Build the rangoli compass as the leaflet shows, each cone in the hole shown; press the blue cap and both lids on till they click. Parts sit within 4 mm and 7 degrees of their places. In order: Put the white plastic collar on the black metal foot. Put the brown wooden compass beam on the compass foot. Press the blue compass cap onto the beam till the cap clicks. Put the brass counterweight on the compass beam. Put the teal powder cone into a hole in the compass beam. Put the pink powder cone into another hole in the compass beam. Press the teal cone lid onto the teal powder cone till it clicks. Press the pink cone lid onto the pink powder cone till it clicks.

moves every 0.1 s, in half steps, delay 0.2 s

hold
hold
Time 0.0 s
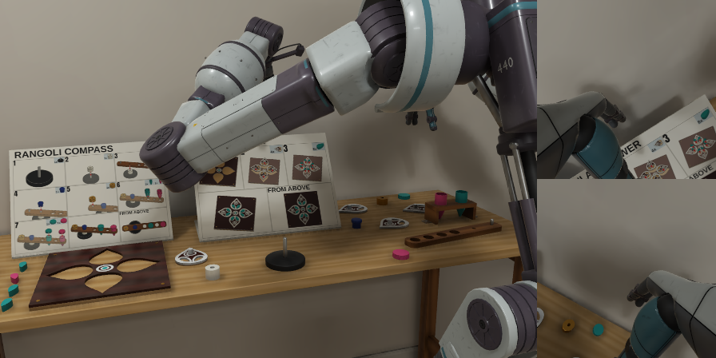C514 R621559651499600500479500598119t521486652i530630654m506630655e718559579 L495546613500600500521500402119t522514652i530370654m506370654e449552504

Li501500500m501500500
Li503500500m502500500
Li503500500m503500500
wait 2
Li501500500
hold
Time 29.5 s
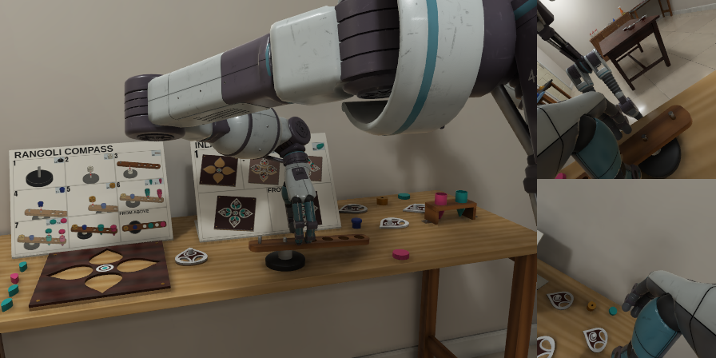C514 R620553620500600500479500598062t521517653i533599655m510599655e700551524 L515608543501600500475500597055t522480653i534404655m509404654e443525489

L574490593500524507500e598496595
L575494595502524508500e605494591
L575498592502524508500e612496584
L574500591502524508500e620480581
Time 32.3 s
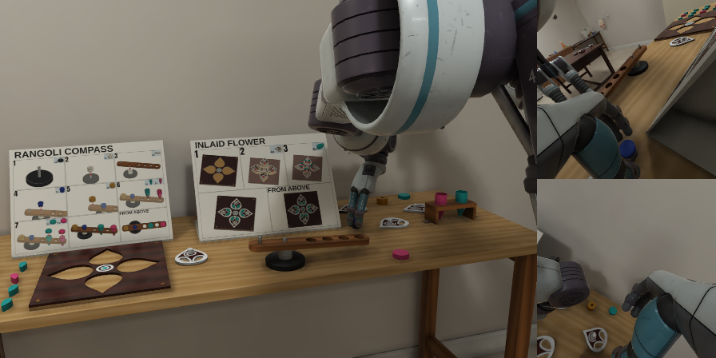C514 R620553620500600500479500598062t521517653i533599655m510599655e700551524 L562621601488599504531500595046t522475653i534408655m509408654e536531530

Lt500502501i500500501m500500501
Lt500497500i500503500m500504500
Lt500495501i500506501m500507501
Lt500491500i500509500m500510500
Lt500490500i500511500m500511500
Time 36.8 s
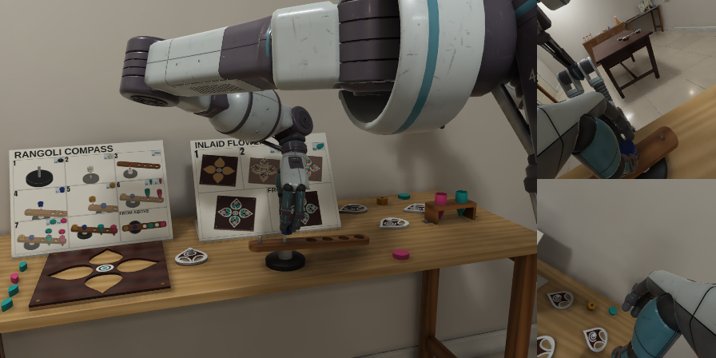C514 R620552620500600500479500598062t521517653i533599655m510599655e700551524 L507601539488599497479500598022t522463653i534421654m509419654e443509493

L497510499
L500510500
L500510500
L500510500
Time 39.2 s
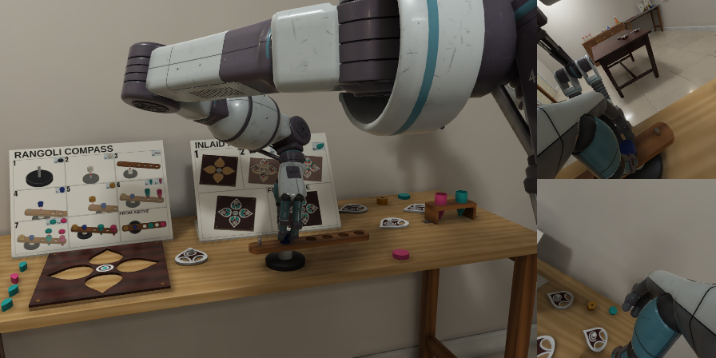C514 R620553620500600500479500598062t521517653i533599655m510599655e700551524 L506607539488599497479500598021t522462652i534421654m508420654e444511493

L501502502
R498500504
R486492520500508500500
R470486539500518500500
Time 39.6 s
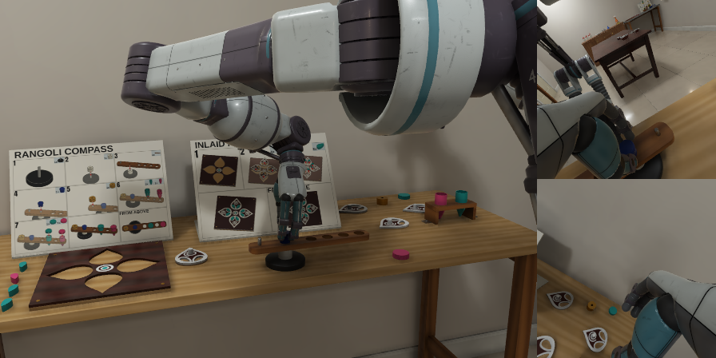C514 R620552620500600500479500598062t521517653i533599655m510599655e700551524 L506607539488599497479500598021t522462652i534421654m508420654e444511493

R456512558500526500500 L500500500
R449552566500528500500 Lt502479493i498509497m500510496
R451584565500530500500 Lt501492498i499503499m500504499
R456592558502530499500 Lt500501500i500499500m500499500
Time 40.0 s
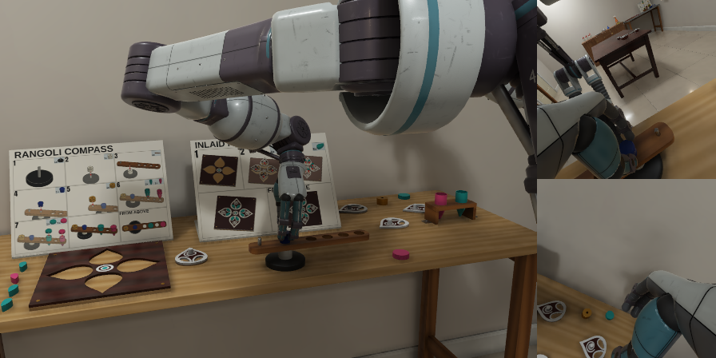C514 R614553629499600500492500600062t521517653i533599655m510599655e692551530 L506607539488599497479500598022t522462652i534422654m508420654e444511493

R458596554503530498500
R458598554503532498500e432524511 Lt500501500
R460600553502532499500 Li500499500m500499500
R461600552502530499500 Lt500502500i500498500m500498500
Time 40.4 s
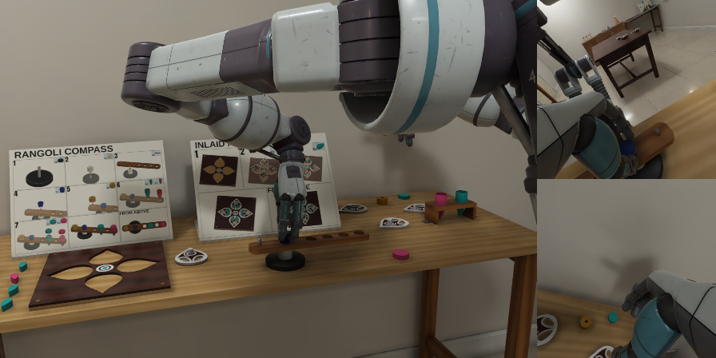C514 R605571641499600499513501599062t521517653i533599655m510599655e677556534 L506607539488599497479500598025t522465653i534420654m508418654e444511493

R463604546502530499500 Lt500506500i500493500m500494500
R465606542503530498500 Lt499508500i500492500m500493500
R471608537503532498500 Lt499505500i500495500m500496500
R477610531504530500500e430514501 L500498500t499499501i499500501m501501501
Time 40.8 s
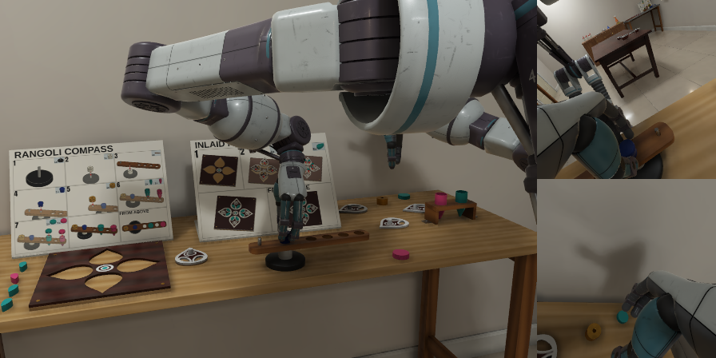C514 R598592651499600498534502594062t521517653i533599655m510599655e661560537 L506607539488599497479500598033t522468653i534415654m508414654e444511493

R484596519504526500500 L498472501t500493501i499506501m501506501
R489576513503520498500 L494442501501500497500t500490500i500509500m500509500
R494544506502512499500 L475420506501500495500t500489500i500511500m500511500e476460477
L451418511501500495500t500490500i500506500e472456470
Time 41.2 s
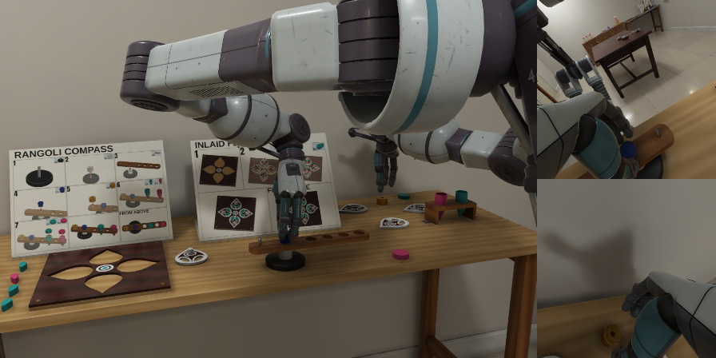C514 R593612657500600499551501586062t521517653i533599655m510599655e647563537 L505604539488599497479500598032t521468654i533415655m509415655e443511493

L427428519501500495500t500497500i500505500m500505500e471464464
L414442524501500495500t500499500e473474463
L405458528500500493500t500496499i500505499m500504499e476480465
L401464530500500493500t500499500i500502500m500502500e480484470
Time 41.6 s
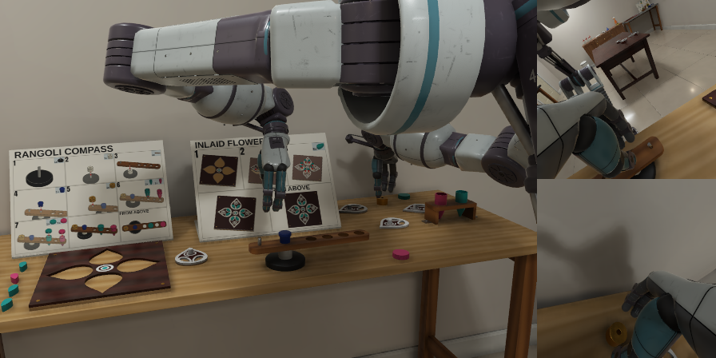C514 R593615657500600500554500584062t521517653i533599655m510599655e643563537 L495588542493600499479500598013t521458653i534424655m509425655e438503487

L401474530501500495500t500498499m500501499e484488477
L402490527502500496500t501493498i499503499m500503499e487496480
L420510523502500496500t500499500i500501500m500501500e494504490
L442524517t500496499i500503499m500503499
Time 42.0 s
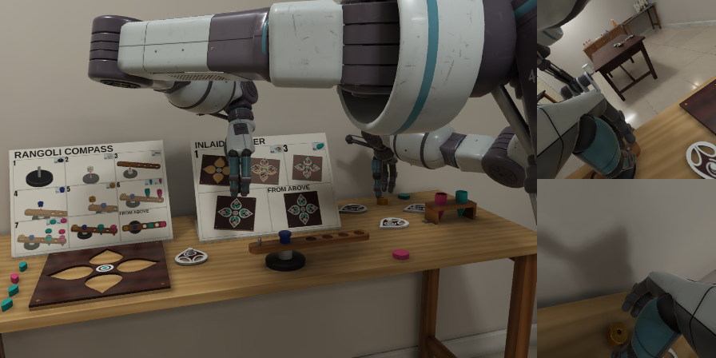C514 R593616657500600500554500584062t521517653i533599655m510599655e643564537 L475582548499600499479501598009t522456653i534427655m509427654e433499480

L471530506t500494498i500503499m500503499
Lt499503501i500499501m500499501
R501498502 Li500498501
hold
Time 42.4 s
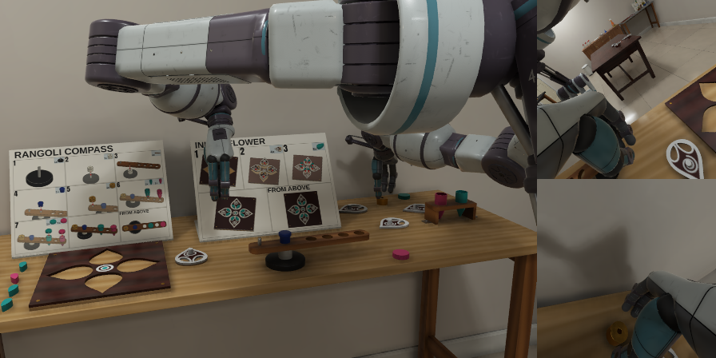C514 R593616657500600500554500584062t521517653i533599655m510599655e643564537 L465585551501600500479501598000t522450651i533431653m509431653e432501479

Lm500499500
hold
hold
R498500501
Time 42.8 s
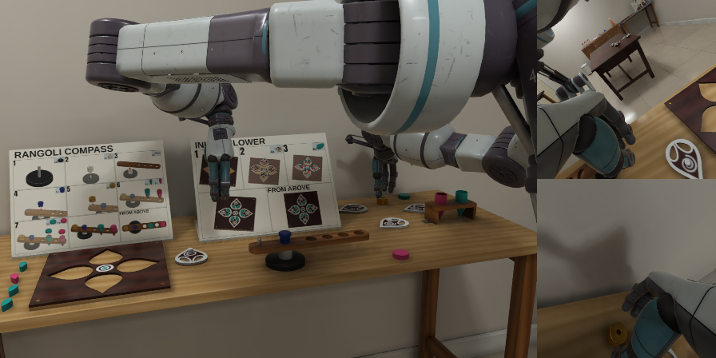C514 R593616657500600500554500584062t521517653i533599655m510599655e643563537 L465585551500600500479500598008t521456653i534428655m509428654e432501479

hold
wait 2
R497514499
R495528499t500502500i500498500m499498500
R496536498t500505500i500495500m499495500
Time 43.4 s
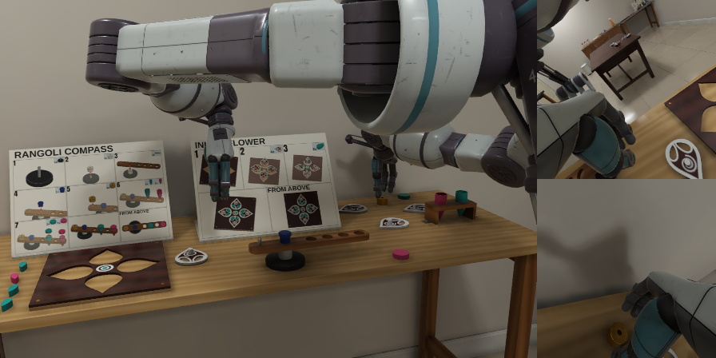C514 R593616657500600500554500584062t521517653i533599655m510599655e642563537 L465585551500600500479500598008t521456653i534428655m509428654e432501479

R498530501i500495500
R500518500t500504500i500496500m500496500
Rt500505499i500497499m500497499
Rt499500500i500499500m500499500
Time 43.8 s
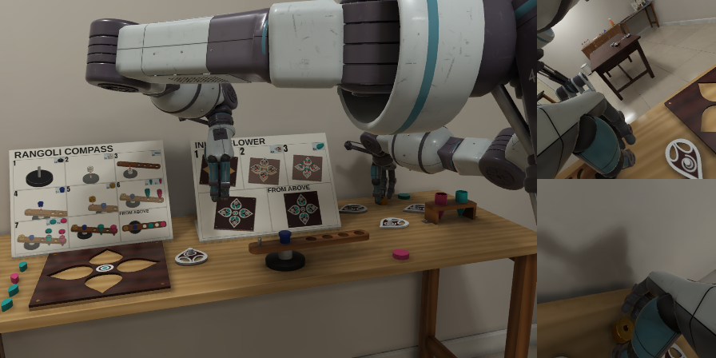C514 R592622657500600500554500584055t521520653i533595655m509595655e641565536 L465585551500600500479500598008t521456653i534428655m509428654e432501479

R500500500t500502500i500498500m500498500
Rt500505500i500495500m500495500
Rt500509500i500491500m500492500
Rt500511500i500490500m500490500
Rt500510500i500490500m500491500
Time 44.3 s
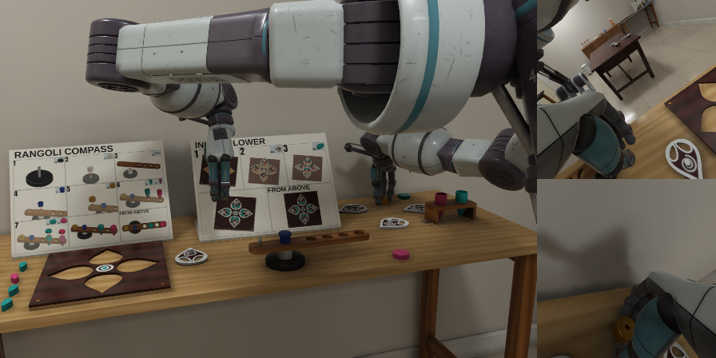C514 R592623657500600500554500584047t521524653i533591655m509591654e641565536 L465585551500600500479500598008t521456653i534428655m509428654e432501479

Rt500505499i500497499m500497499
Rt501515496i499494498m500494497
Rt503526491i498490496m500489495
Rt503526491i498488496
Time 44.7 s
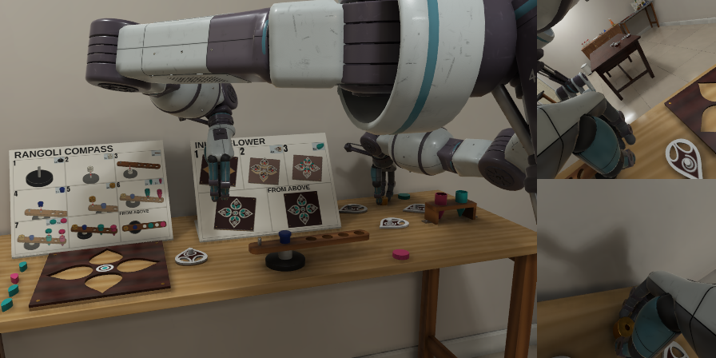C514 R592623657500600500554500584031t521532654i534582655m509583655e641565536 L465585551500600500479500598008t521456653i534428655m509428654e432501479

Rt503527492i498486496m499486495
Rt502526492
hold
hold
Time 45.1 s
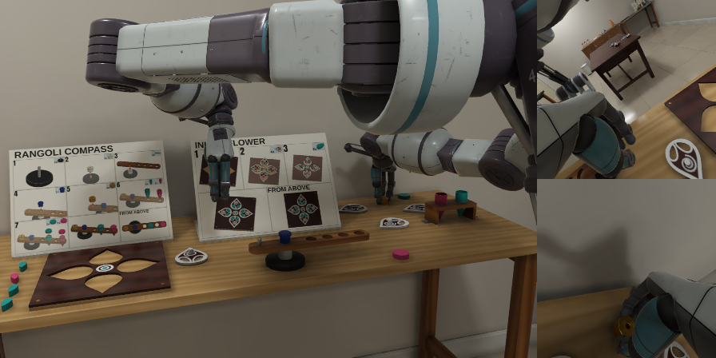C514 R592623657500600500554500584028t522535652i533583654m509583654e641565536 L465585551500600500479500598008t521456653i534428655m509428654e432501479

hold
hold
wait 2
R498466489500496500500
R494436475500490500500
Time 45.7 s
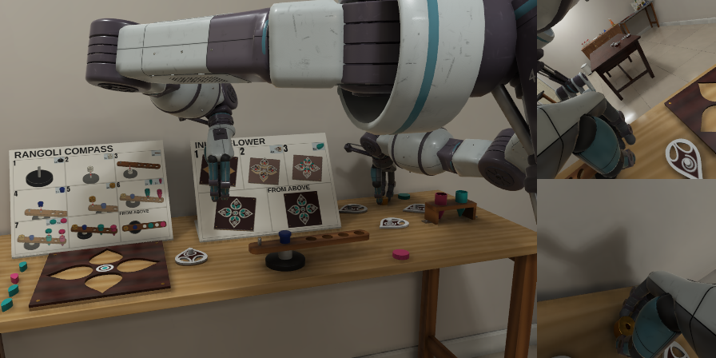C514 R592623657500600500554500584028t521535652i533582654m508583654e641565536 L465585551500600500479500598008t521456653i534428655m509428654e432501479

R487424445503482501500e566514485
R480440414500476500500
R473458395500474500500
R466468392498474501500
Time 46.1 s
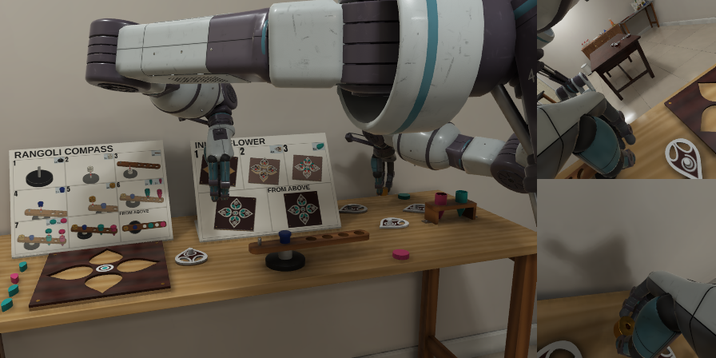C514 R590612650500600501547499588028t521535652i533582654m508583654e648566535 L465585551500600500479500598008t521456653i534428655m509428654e432501479

R461476390497472499500e550528467
R455480392497472499500e542522472
R453482393497474499500e532520476
R449484393497474499500e521520478
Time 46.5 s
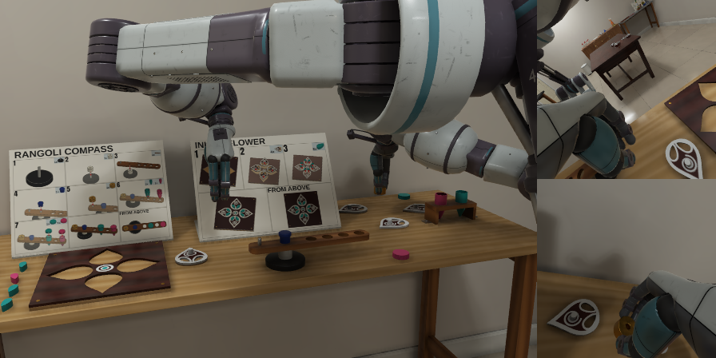C514 R583605628500600502529498596028t521535652i533582654m508583654e660574527 L465585551500600500479500598008t521456653i534428655m509428654e432501479

R444486396497474499500e512518481
R440486398497472499500e504516484
R437488400497474499500e496516486
R433488402497474499500e489514490
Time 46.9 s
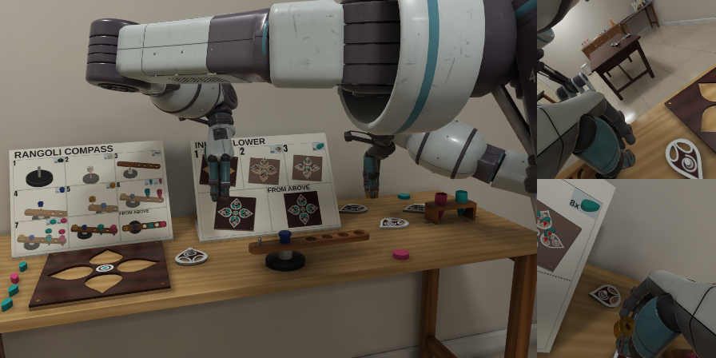C514 R572602607500600502512498599028t521535652i533582654m508583654e666578522 L465585551500600500479500598008t521456653i534428655m509428654e432501479

R429490403497474499500e481514493
R425490405497472499500e477514493
R423488409498474501500e469512495
R422488411498478501500e461512498
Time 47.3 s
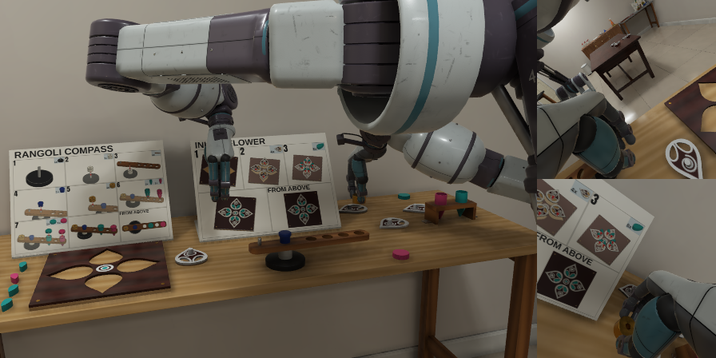C514 R558600588500600502493498600028t521535652i533582654m508583654e664581520 L465585551500600500479500598008t521456653i534428655m509428654e432501479

R421488413498486501500e445514498
R418488416
R413490419
R411492423499498498500
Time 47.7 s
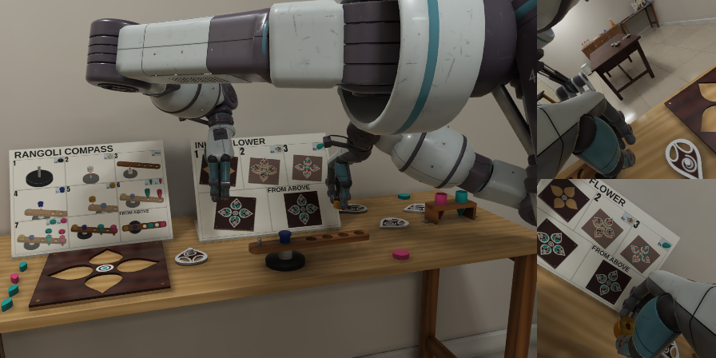C514 R542597570499600502480498598028t521535652i533582654m508583654e656584519 L465585551500600500479500598008t521456653i534428655m509428654e432501479

R407494425e410508494
R405496429e407504494
R404498435e405504490
R401504438e403504484
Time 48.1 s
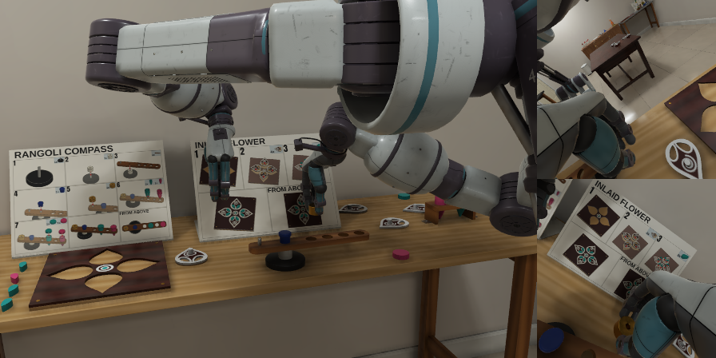C514 R523596554500600502479498598028t521535652i533582654m508583654e638587518 L465585551500600500479500598008t521456653i534428655m509428654e432501479

R397506443e404500481
R399512447e408498476
R419518456e431494486
R441522466e460482508
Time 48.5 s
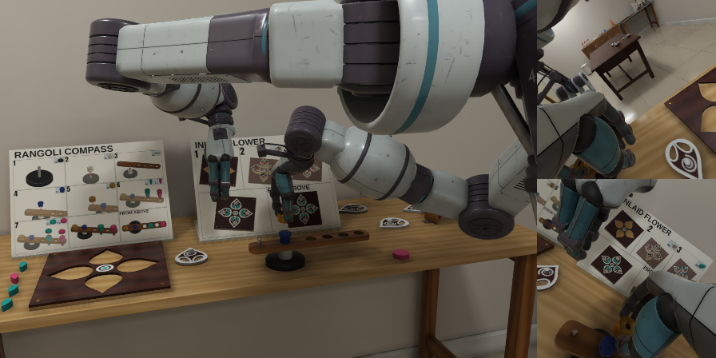C514 R503597542500600501479499598028t521535652i533582654m508583654e618587515 L465585551500600500479500598008t521456653i534428655m509428654e432501479

R471514483e484480517
R490504495e497490511
Re504498502
R501498502499500503500
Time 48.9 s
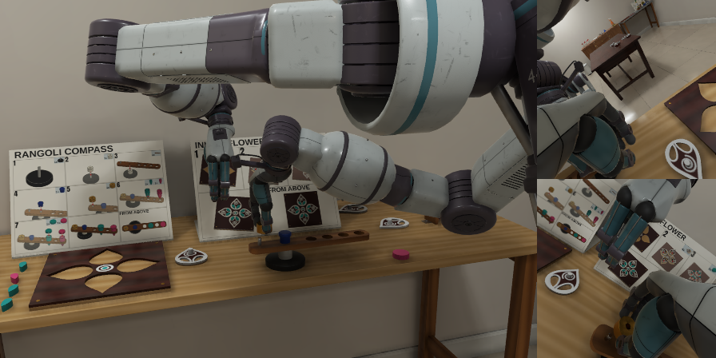C514 R492601536501600502479499598028t521535652i533582654m508583654e608584515 L465585551500600500479500598008t521456653i534428655m509428654e432501479

hold
hold
R502500499
hold
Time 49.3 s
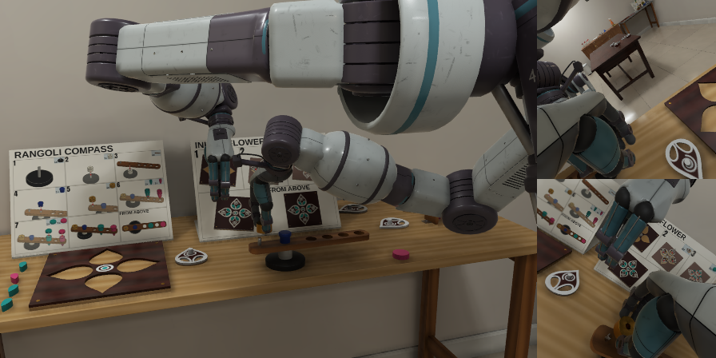C514 R492601537499600501479499598028t521535652i533582654m508583654e608584515 L465585551500600500479500598008t521456653i534428655m509428654e432501479

R502500499
R502500499
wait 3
R499498498
R497498495t504526492i498486496m500486495e497490511
R493500493e497484518
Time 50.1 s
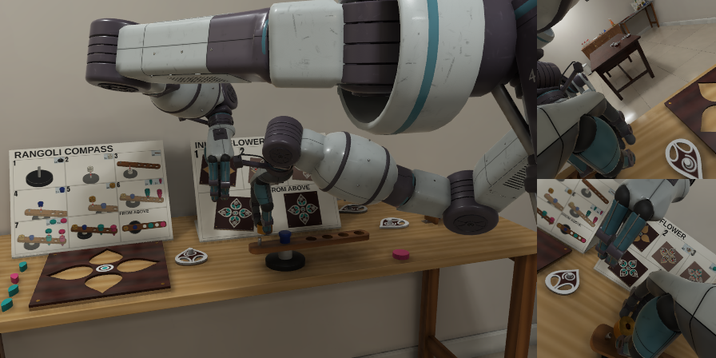C514 R493601536499600501479499598028t521535652i533582654m508583654e609584515 L465585551500600500479500598008t521456653i534428655m509428654e432501479

R492500491e497482518
R492500491e498484515
R494500490498500501500e498484515
R495502491e499484514
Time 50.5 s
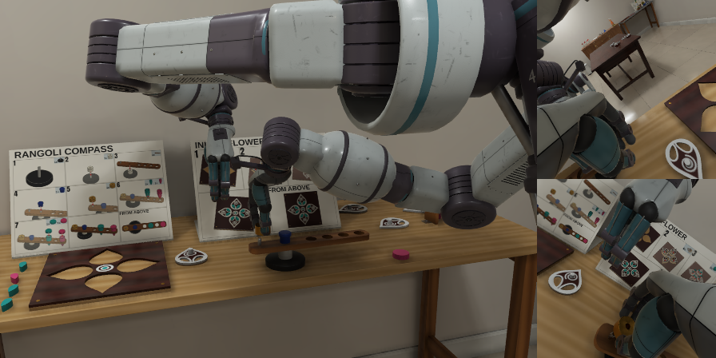C514 R491601535499600501479498598028t521534652i533582654m508583654e608582518 L465585551500600500479500598008t521456653i534428655m509428654e432501479

R495504491e499484514
R494504494e499488510
R495508496e500496504
R498510497
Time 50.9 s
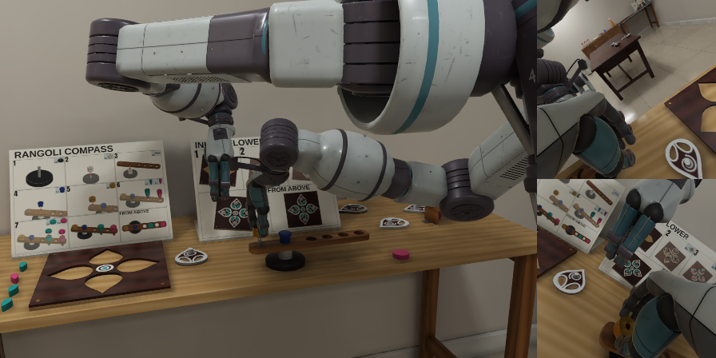C514 R490602533499600501479499598028t521534652i533582654m508583654e608579520 L465585551500600500479500598008t521456653i534428655m509428654e432501479

R499510498
R500510500
R500510500
R502510499501500502500
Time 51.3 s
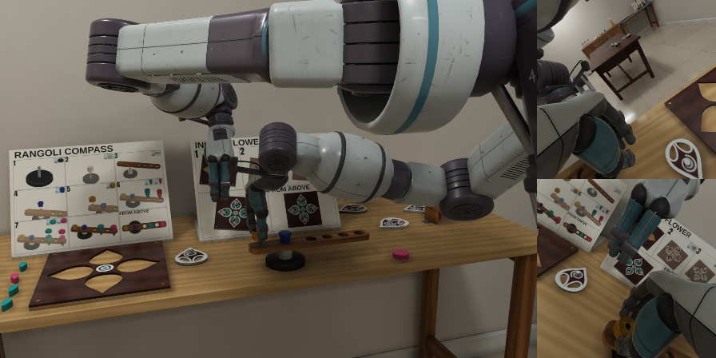C514 R489604533499600501479499598028t521534652i533582654m508583654e608579521 L465585551500600500479500598008t521456653i534428655m509428654e432501479

R500510500
R500510500
R500510500
R500508500
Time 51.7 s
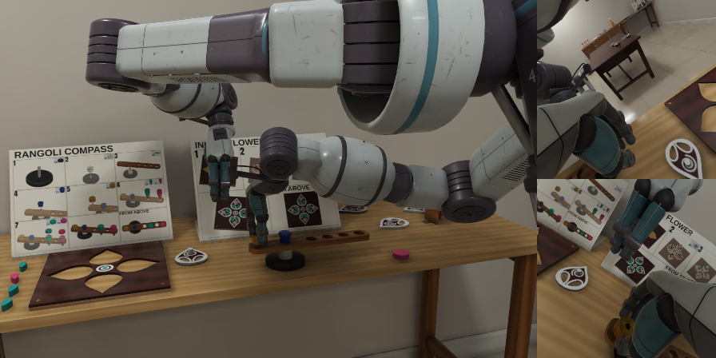C514 R489606533498600501479499598028t521534652i533582654m508583654e609580520 L465585551500600500479500598008t521456653i534428655m509428654e432501479

hold
R500500500
hold
hold
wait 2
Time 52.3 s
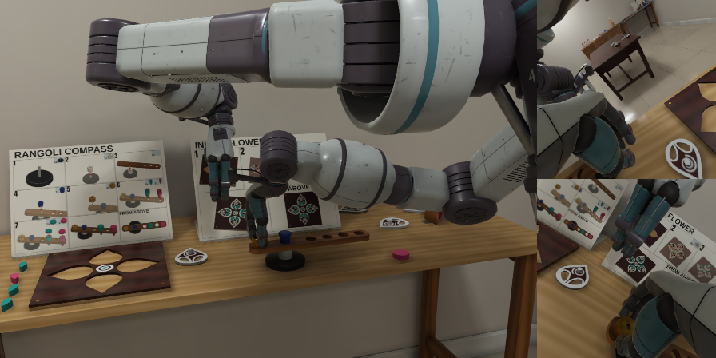C514 R489608533498600501479499598028t521534652i533582654m508583654e609580519 L465585551500600500479500598008t521456653i534428655m509428654e432501479

hold
R498498501
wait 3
R500500500t501513497i499493499m500493498 L498498497
Rt499500500i500499500m500499500 L495498496
Rt500499500i500501500m500501500 L495498496
hold
Rt501500500i500501500m500501500
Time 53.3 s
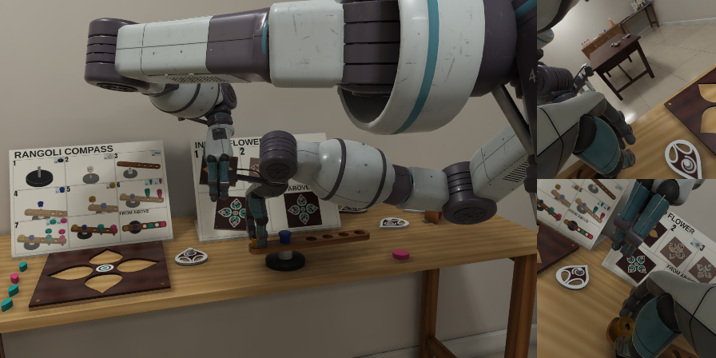C514 R489608533498600501479499598030t521532653i533583655m508583654e609580519 L464585551500600500479500598008t521456653i534428655m509428654e432501478

Ri500501500m500501500
Rt500496500i500505500m500505500
Rt500493500i500508500m500506500
Ri500506500
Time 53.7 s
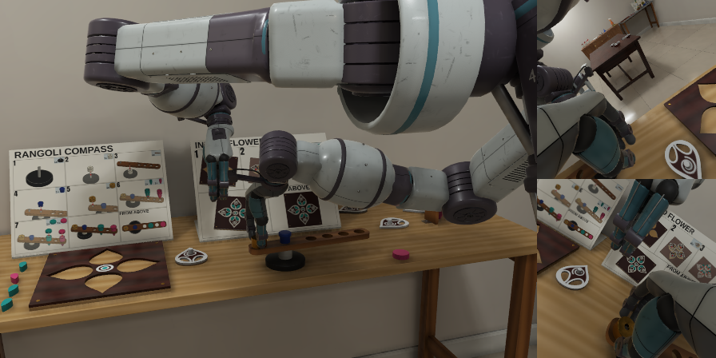C514 R489608533498600501479499598033t522531653i534585654m508585654e609580519 L464585550500600500479500598008t521456653i534428655m509428654e432501478

R503496501t500498500i500501500m501500500
R509470504t500498500i500502500m501502500
R521442511t500495500i500505500m500506500e507480524
R550438528t500493500i500507500m500508500e537478534
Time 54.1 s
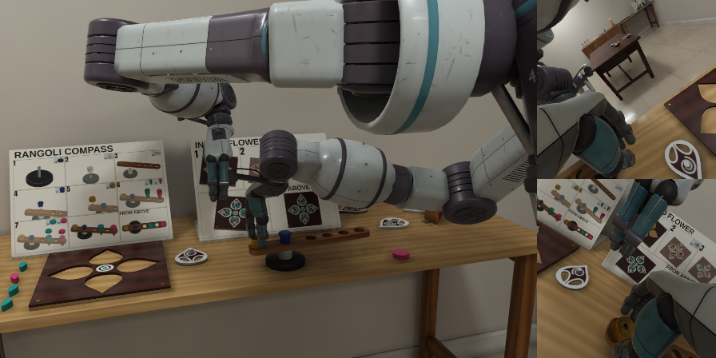C514 R490607533498600501479499598044t521525653i534591654m509590654e609580519 L464585550500600500479500598008t521456653i534428655m509428654e432501478

R581456544e570486534
R600474556e595494529
R604482558e601492523
R604488558e605490518
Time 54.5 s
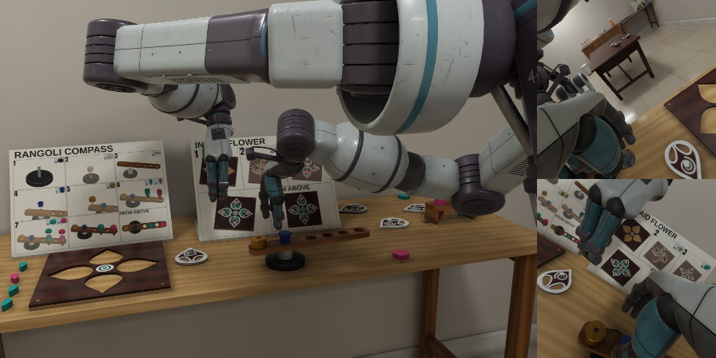C514 R501597539498600501479498598058t521519653i534597654m509597654e616577525 L464585550500600500479500598008t521456653i534428655m509428654e432501478

R602492555e605490515
R603496557e605490511
R603496557e606486505
R604496558e606482501
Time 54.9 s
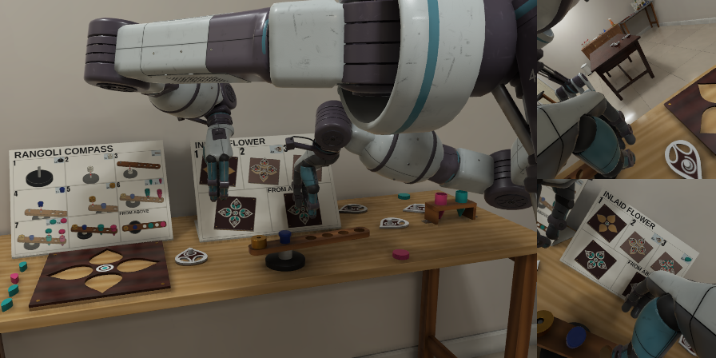C514 R522594550498600501479498598059t521519653i534598654m509598654e638575528 L464585550500600500479500598008t521456653i534428655m509428654e432501478

R603496557e605480495
R604498556499506498500e600482491
R603498557500512500500e591482489
R603500557498520501500e580486486
